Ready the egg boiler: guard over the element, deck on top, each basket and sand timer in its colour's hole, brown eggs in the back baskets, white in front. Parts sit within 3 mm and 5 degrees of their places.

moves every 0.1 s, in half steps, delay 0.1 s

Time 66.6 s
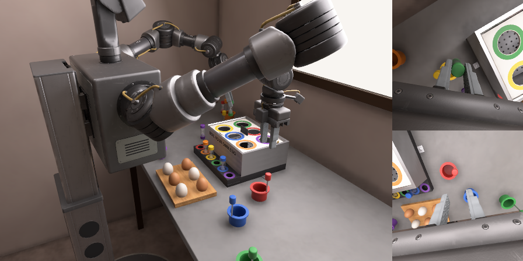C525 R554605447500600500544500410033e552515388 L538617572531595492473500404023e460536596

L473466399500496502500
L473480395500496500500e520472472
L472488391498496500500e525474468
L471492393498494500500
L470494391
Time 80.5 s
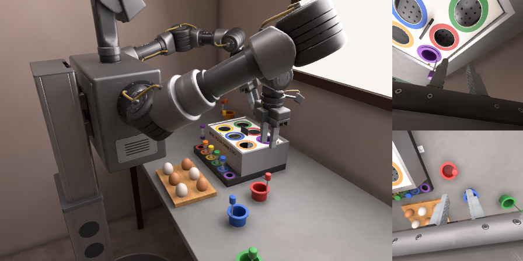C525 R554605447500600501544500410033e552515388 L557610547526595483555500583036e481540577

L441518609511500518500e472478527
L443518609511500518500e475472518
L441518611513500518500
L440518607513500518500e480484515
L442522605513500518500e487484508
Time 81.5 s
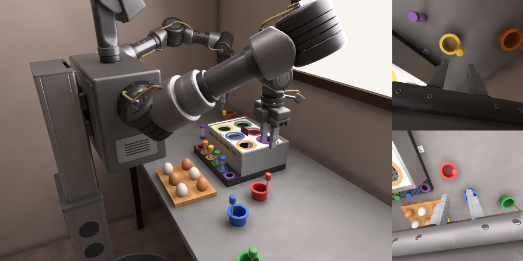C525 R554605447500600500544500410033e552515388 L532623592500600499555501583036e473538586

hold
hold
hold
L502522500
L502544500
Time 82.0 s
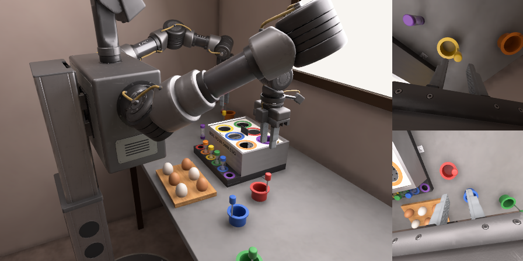C525 R554605447500600500544500410033e552515388 L532625592500600500555500583036e473539586

L500560500
L500560500
L500550500
L500536500
L500518500
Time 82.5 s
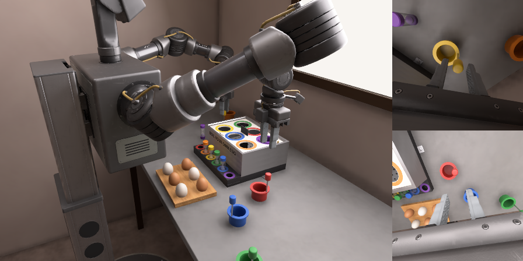C525 R554605447500600500544500410033e552515388 L532639593500600500555500583036e475548587

hold
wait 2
L500500500500500500494
hold
hold
L500500498500500500494
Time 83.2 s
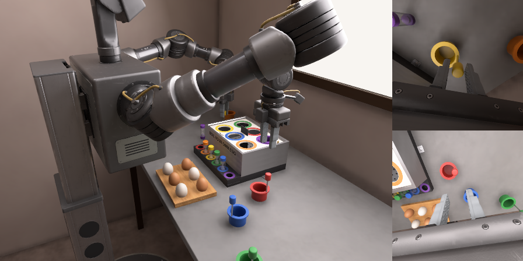C525 R554605447500600500544500410033e552515388 L532640592500600500555500583030e475549587

hold
L500498500500500500494
hold
L500500500500500500494
hold
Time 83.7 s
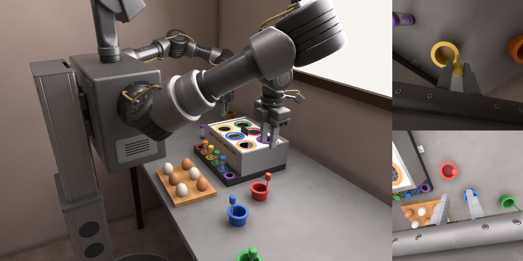C525 R554605447500600500544500410033e552515388 L532640592500600500555500583019e475549586

hold
L500486500
L500464498
L500436488500506500500
L499414472500512500500e490436489
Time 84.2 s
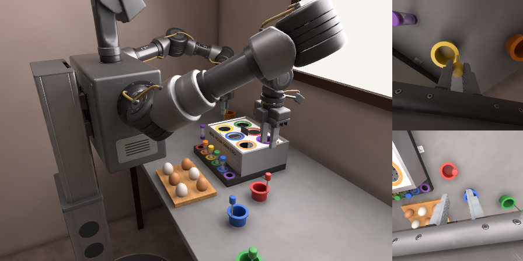C525 R554605447500600500544500410033e552515388 L533632591500600500558500582019e474544586

L501402455500520500500e491426481
L501402441500524500500e492428477
L501408433500528500500e497432470
L503410429498530500500
L504420422498534502500
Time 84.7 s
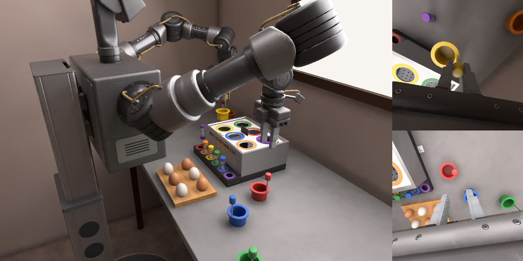C525 R554605447500600500544500410033e552515388 L533610577500600500573500568019e472526580

L505438408500538500500e506440450
L504458398500542500500e508448448
L502472390500546500500e512460447
L503486392498546500500
L504496402498544500500
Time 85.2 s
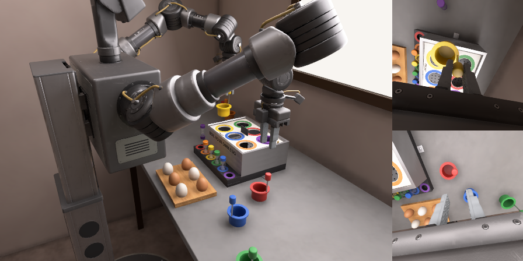C525 R554605447500600500544500410033e552515388 L534599549500600500594500533019e475515567

L504514424498534500500
L502534453500520500500
L501536480500508500500
L501520496
hold
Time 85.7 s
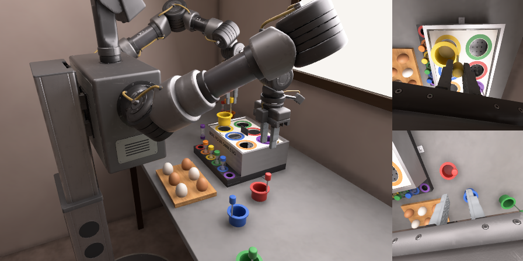C525 R554605447500600500544500410033e552515388 L535605540500600500598500520019e479517563

hold
hold
L498514498
L500530498500498500500
L500540498
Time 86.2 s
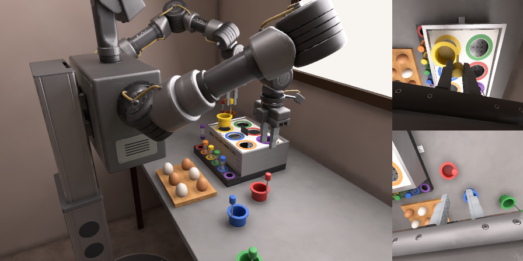C525 R554605447500600501544500410033e552515388 L535608540500600500598500521019e480519564

L500540500
L498542500
L498538500
L500532500
L500522500
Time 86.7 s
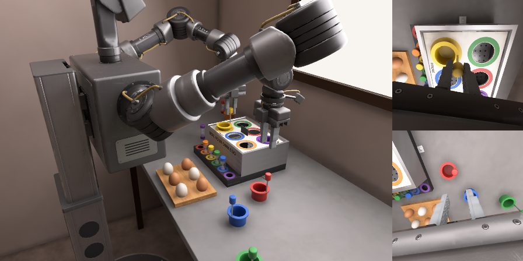C525 R554605447500600500544500410033e552515388 L535618540500600500598500521019e482526566

L500512500
hold
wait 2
L500500500500500500517
hold
hold
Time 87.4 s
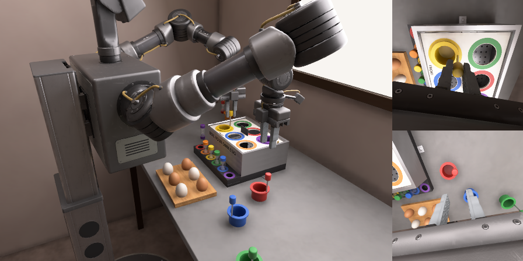C525 R554605447500600500544500410033e552515388 L535619540500600500598500521024e483527566

hold
hold
hold
L498486500e495484495
L498464500
L499444508500494500500
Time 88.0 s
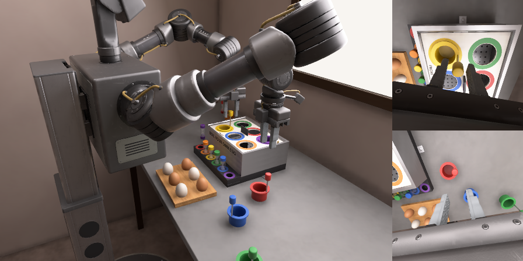C525 R554605447500600500544500410033e552515388 L535617540500600500598500521036e482524565

L502436522498486500500
L502452548496470499500
L505478580491450497500
L505502603491436495500
L506514612491430493500
